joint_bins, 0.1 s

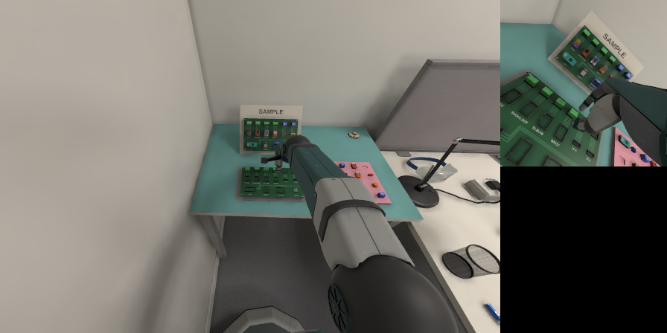R joints -84 39 74 30 3, 111 697 69, -3 1 -100, 14 99 0, 10, tips 15 29 125, 15 65 126, 6 43 74. Torso joints 477. Base. Head 83 49. Camera -51 250 605, 7 65 -76, 99 -11 0

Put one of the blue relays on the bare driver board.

129 128 128 128 128 27 128 128 128 128 128 128 128 128 128 128 134 128 128 128 128
